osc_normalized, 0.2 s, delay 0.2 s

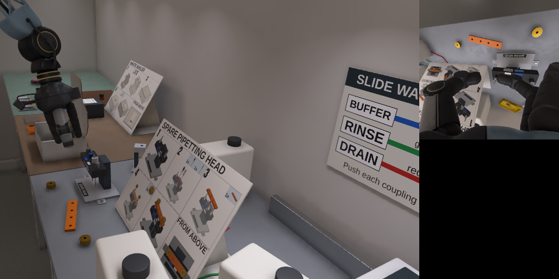R 638 -79 186, 20 -27 -94, 1 96 -27, 30, tips 0 -28 158, 30 122 159, 0 26 160, -30 125 157. Camera 636 -1048 592, 38 85 -37, 92 -37 8

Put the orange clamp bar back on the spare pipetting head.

[-0.010, -0.100, -0.109, 0.037, 0.122, 0.324, 0.61, 0.000, 0.000, 0.000, 0.000, 0.000, 0.000, 0.000, 0.000, 0.000, 0.000, 0.000, 0.000]
